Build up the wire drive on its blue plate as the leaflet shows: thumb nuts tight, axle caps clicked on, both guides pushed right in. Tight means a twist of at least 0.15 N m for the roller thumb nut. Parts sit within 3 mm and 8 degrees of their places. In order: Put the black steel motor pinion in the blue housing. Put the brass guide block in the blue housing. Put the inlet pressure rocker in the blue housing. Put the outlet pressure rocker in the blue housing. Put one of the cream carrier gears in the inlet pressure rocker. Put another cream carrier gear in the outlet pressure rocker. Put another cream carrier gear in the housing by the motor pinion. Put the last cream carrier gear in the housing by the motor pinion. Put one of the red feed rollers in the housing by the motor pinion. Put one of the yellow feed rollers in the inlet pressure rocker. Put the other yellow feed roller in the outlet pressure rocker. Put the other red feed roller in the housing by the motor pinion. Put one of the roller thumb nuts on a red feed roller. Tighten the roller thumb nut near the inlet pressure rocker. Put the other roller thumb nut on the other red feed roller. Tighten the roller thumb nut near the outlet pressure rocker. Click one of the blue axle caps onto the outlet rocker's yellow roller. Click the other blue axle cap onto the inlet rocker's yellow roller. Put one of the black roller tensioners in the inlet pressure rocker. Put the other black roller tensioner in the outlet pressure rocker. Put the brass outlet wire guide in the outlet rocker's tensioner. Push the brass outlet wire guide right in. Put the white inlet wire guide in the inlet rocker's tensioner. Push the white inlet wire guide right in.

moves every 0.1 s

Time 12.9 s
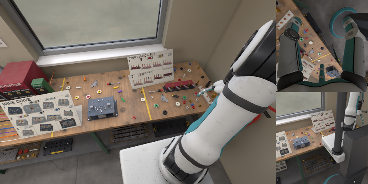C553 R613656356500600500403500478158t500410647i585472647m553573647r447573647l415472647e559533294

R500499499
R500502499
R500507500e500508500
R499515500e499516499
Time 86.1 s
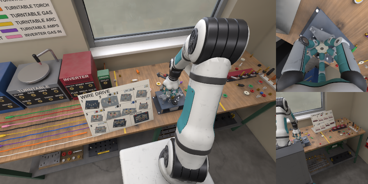C553 R554679386500600500600500500031t500476646i523492646m514519646r486518646l478493646e545541318

R501499499
hold
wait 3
R500500499
R500501499
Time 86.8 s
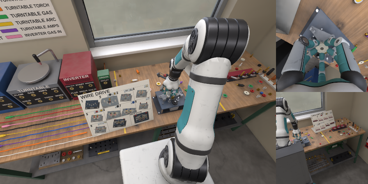C553 R555679386500600500600500500031t500476646i523492646m514519646r486518646l478493646e545541318

hold
R501501500
R501502500
R501503499
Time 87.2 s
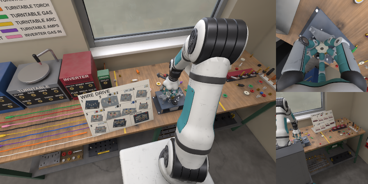C553 R555680386500600500600500500031t500476646i523492646m514519646r486518646l478493646e546542319

R500504499
R500504499
R500503499
R501502499t500507497i491502496m494492496r506493496l507503497
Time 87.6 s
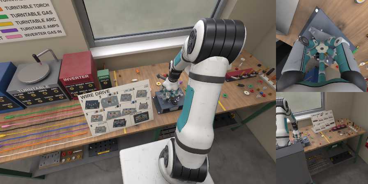C553 R555682386500600500600500500031t500476646i523492646m514519646r486518646l478493646e546542320

Rt500501500i499500500m500499500r501500500l501500500
Rt500499500i501500500m500501500r500501500l499500500
hold
Rt500499499i500500499m500500499r500500499l500500499
Ri501500499m500501499r500500499l499500499
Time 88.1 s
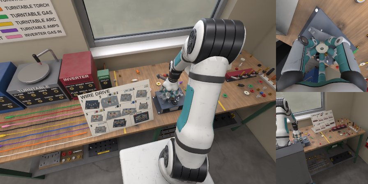C553 R555682386500600500600500500035t500473646i525492646m515521647r485520646l476492646e546542320

Rt500498500i502499500m501501500r499501500l498499500
Rm501501500r499501500
Rt500499500l499500500
Rm501502500r499502500l498500500
Rr499502500
Rt500499500
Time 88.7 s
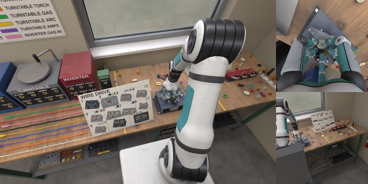C553 R555682386500600500600500500040t500472646i527491646m516523646r484522646l474492646e546542320

Rt500499501l499499501
R500494499500501500500t500497501i503499501m502502501r498503501l497499501
R499484500m502502500
R493481508500502500500r499502500
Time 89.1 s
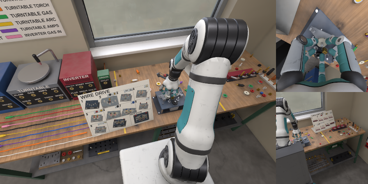C553 R554678387500600500600500499045t500469647i529491647m518524647r482525647l471491647e545541318

R484487521500503500500
R476496531500504500500
R474503535500505500500
R474506535500505501500
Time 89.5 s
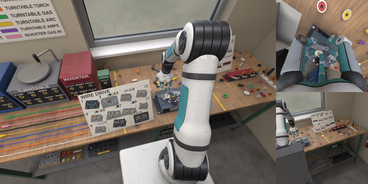C553 R544677401500600499600499492046t500469647i529490647m518525646r482525646l471491647e542545324

R474507534501505501500
R475507532501504500500
R478507529501504500500
R485505520
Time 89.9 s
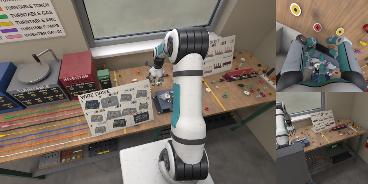C553 R533681415500600500599500485046t500469647i529490647m518525646r482525646l471491647e537554334

R494502508
hold
R501499498
R501499499500501500500
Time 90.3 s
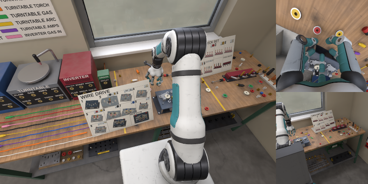C553 R532681416500600500599500485046t500469647i529490647m518525646r482525646l471491647e536555336

hold
hold
B500499500
B500496500
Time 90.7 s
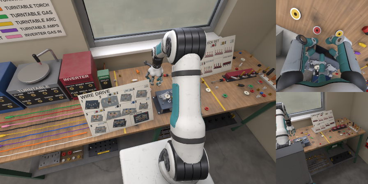C553 R533681416500600500599500485046t500469647i529490647m518525646r482525646l471491647e536555336

B500491500
B500486500
B501481500
B501476500
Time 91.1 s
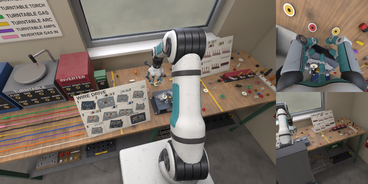C553 R533681416500600500599500485046t500469647i529490647m518525646r482525646l471491647e536555335

B500472500
R501499499 B500468500
B501464500
B501459500
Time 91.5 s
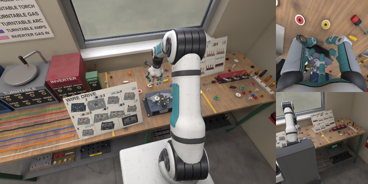C553 R533681416500600500599500485046t500469647i529490647m518525646r482525646l471491647e537555336

B501455500
B501452501
B501448501
B501445500
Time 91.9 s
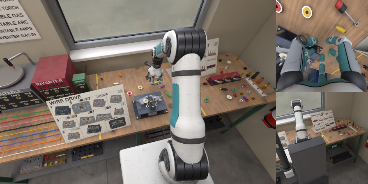C553 R533681416500600500599500485046t500469647i529490647m518525646r482525646l471491647e534555335

B501442500
B501439500
B501436500
B501434500
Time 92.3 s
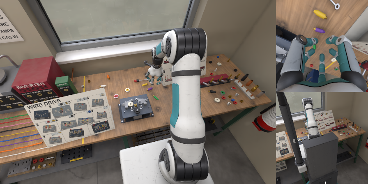C553 R533681416500600500599500485046t500469647i529490647m518525646r482525646l471491647e537555336

B501432500
B501431500
B502429500
B502428501
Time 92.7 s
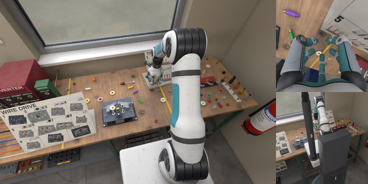C553 R533681416500600500599500485046t500469647i529490647m518525646r482525646l471491647e533555335

B501427501
B501427500
B501426500
B502426500
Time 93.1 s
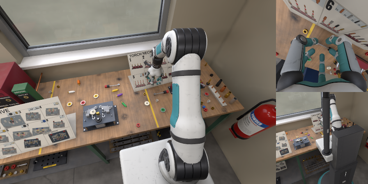C553 R533681416500600500599500485046t500469647i529490647m518525646r482525646l471491647e532555335

B502427500
B501428500
B501429501
B501430501
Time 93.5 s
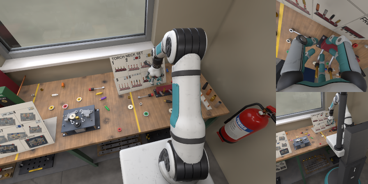C553 R532681416500600500599500485046t500469647i529490647m518525646r482525646l471491647e532555335

B501432500
B501434500
B502436500
B501439500
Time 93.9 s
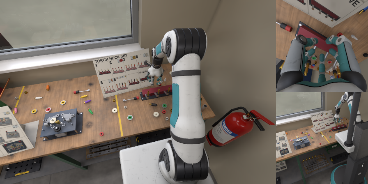C553 R532681416500600500599500485046t500469647i529490647m518525646r482525646l471491647e533555335

B501442500
B501444500
B501447500
B501451500
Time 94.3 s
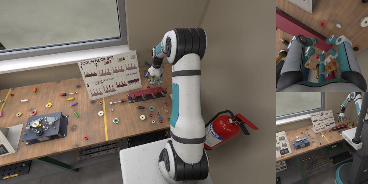C553 R532681416500600500599500485046t500469647i529490647m518525646r482525646l471491647e533555335

B501455500
B501459501
B501463501
B500467500
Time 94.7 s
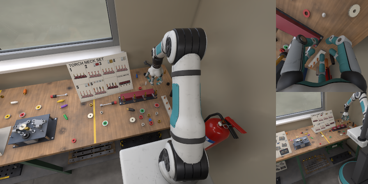C553 R532681416500600500599500485046t500469647i529490647m518525646r482525646l471491647e534555335

B500472500
B501476500
B501481500
B500485500
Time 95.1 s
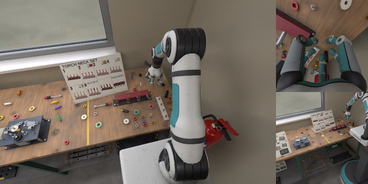C553 R532681416500600500599500485046t500469647i529490647m518525646r482525646l471491647e535555335

B500490500
B500495500
hold
hold
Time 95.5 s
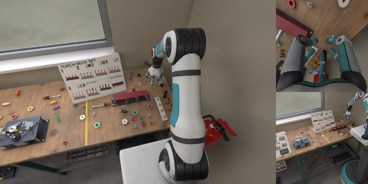C553 R532681416500600500599500485046t500469647i529490647m518525646r482525646l471491647e536555336

hold
hold
hold
R498501509500502500500
R495504521500504500500
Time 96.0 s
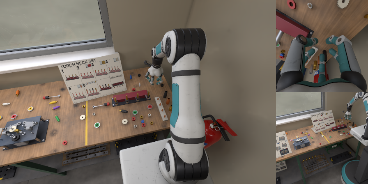C553 R532681416500600500599500484046t500469647i529490647m518525646r482525646l471491647e536556337

R492507532500506500500
R490509538500508500500
R489510541500508500500
R490511542501508501500
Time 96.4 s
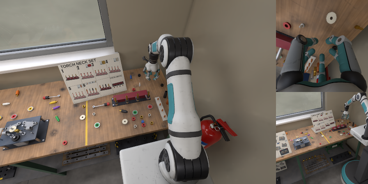C553 R528686434501600499596499473046t500469647i529490647m518525646r482525646l471491647e534570347

R490513540501509501500
R491515536501508500500
R494516526501506500500
R497514514501504500500
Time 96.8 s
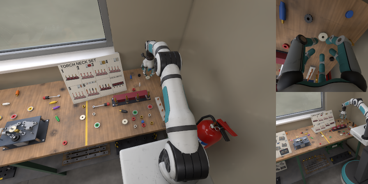C553 R524692448500600499593499463046t500469647i529490647m518525646r482525646l471491647e532590355

R499508505501502500500
hold
hold
R501507500501506500500
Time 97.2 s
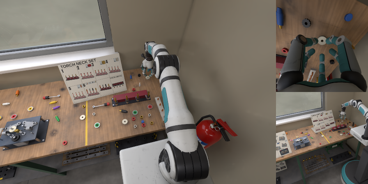C553 R524695451500600500592500460046t500469647i529490647m518525646r482525646l471491647e532594356

R501515500501511500500
R501520500500513501500
R501520500500513501500
R501519498500508500500
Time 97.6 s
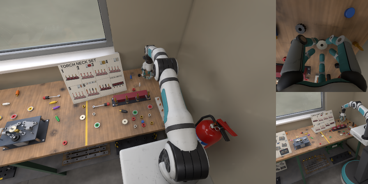C553 R524703451500600500583500444046t500469647i529490647m518525646r482525646l471491647e532600358

R500513499
R500507499
hold
hold
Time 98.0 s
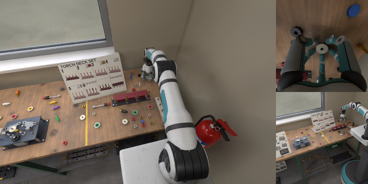C553 R524707451500600500581500442046t500469647i529490647m518525646r482525646l471491647e532603358

Rt500502500i498501500m499499500r501499500l503501500
Rt500505500i495502500m497496500r503496500l506502500
Rt500505500i495502500
R501499499500501500500t500505500i494502500m497496500r503496500l506502500
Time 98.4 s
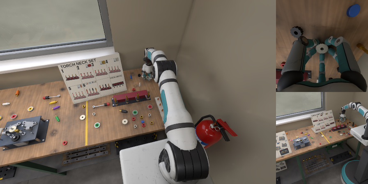C553 R524707451500600500581500442039t500473647i526492647m516522647r484522647l475492647e532603358

Rt500505500i494502500m497496500r503496500l506502500
Rt500505500i494502500m497496500r503496500l506502500
Rt500503498i495501497m497497498r502497498l505501497
Rt500507496i488504493m493491494r506491494l512503493
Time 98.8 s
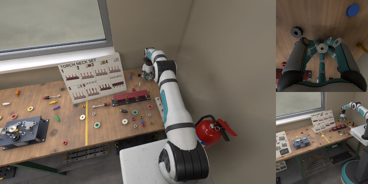C553 R524707451500600500581500441034t500476647i523493648m515521647r485521647l477493648e532603358

Rt500512493i482506489m490486490r510485490l518506489
Rt500513494i481506490m489485491r511485491l519506490
Rt500512494
Ri482505490
Rr511487491
hold
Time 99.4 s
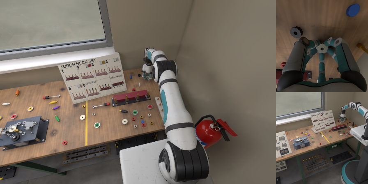C553 R524707451500600500581500441031t500477646i522493646m514520646r486519646l478493647e532603358

hold
R500486499
R500473498
R496464492501499500500
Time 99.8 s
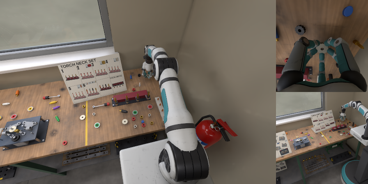C553 R523700451500600500581500441031t500477646i523493646m514520646r486519646l478493647e532598357

R490462485500498500500
R481468475500497500500
R474480466499496500500i481504490r512487492l518507490
R470486461499495500500
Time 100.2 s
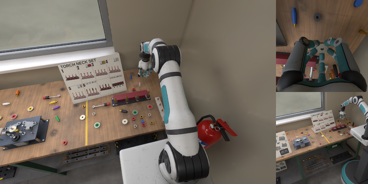C553 R514688439500600500584500446032t500477646i522493646m515519646r486519646l478493646e528579351

R469488460500495500500
R470489460500496500500
R470490460499496500500
R470491460499496500500
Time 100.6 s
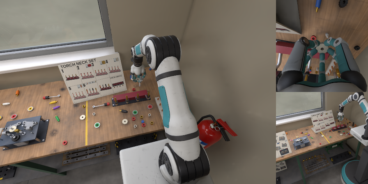C553 R500684422500600501588500452032t500477646i522493646m515519646r486520646l478494646e522565341

R470491460499496500500
R473492464499496501500
R478493470499496501500i482506490m488487491r511486491l518505490
R488496483
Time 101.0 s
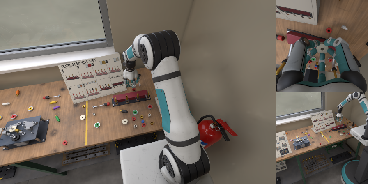C553 R488681408500600500590500457032t500477646i522493646m515519646r486520646l478494646e517556333

R497498494
R501499499500500500500
R502499500
hold
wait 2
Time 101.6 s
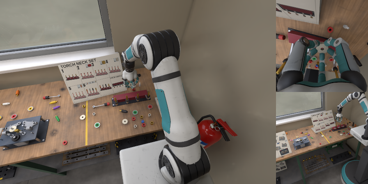C553 R488681407500600500590500457032t500477646i522493646m515520646r486520646l478493646e517555332

B500502500
B500506500
R500499499 B499513500
B499521500
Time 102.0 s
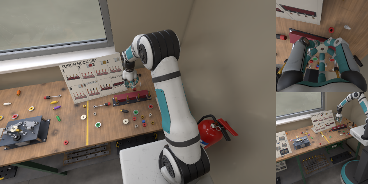C553 R488681407500600500590500457032t500477646i522493646m515520646r486520646l478493646e516556331

B499528500
B499534500
B499539499
B498545499
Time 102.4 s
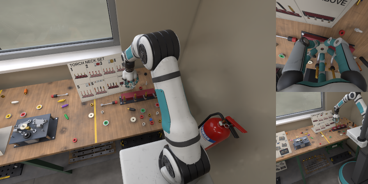C553 R488681407500600500590500457032t500477646i522493646m515520646r486520646l478493646e514556331

B498550500
B498554500
B498557500
B498560500
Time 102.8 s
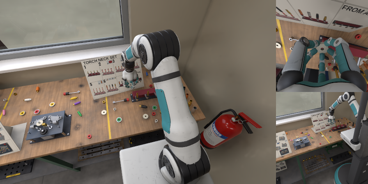C553 R488681407500600500590500457032t500477646i522493646m515520646r486520646l478493646e516556332

B498562499
B497564499
B497564500
B497564500
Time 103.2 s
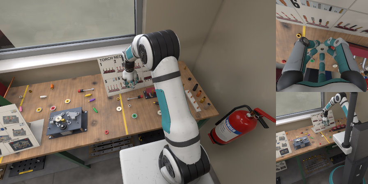C553 R488681407500600500590500457032t500477646i522493646m515520646r486520646l478493646e517555332

B498563499
B498561499
B498558500
B498555500
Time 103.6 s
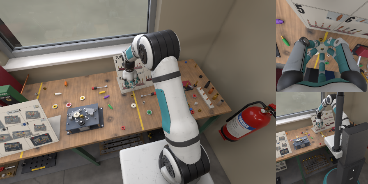C553 R488681407500600500590500457032t500477646i522493646m515520646r486520646l478493646e514555331

B498551500
B498546500
B498540500
B499535499
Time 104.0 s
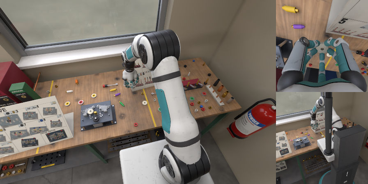C553 R489681407500600500590500457032t500477646i522493646m515520646r486520646l478493646e516555331

B499529499
B499522500
B499515500
Ri481504491l518505491 B500509500
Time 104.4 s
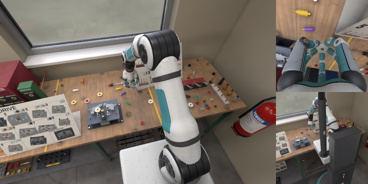C553 R489681407500600500590500457032t500477646i522493646m515520646r486520646l478493646e518555332

hold
hold
hold
hold
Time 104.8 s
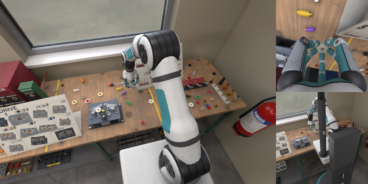C553 R488681407500600500590500457032t500477646i522493647m515520646r486520646l478493647e517555332

hold
R493495489500499500500
R484491478500497500500
R476487468500495500500
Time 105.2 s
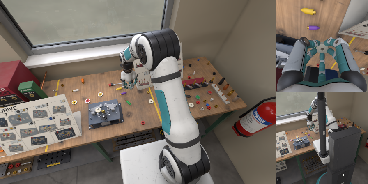C553 R486680404500600500591500458032t500477646i522493647m515520646r486520646l478493647e515553329

R470486462500495500500
R468485459500495500500
R468485459500494500500
R468486459499494501500
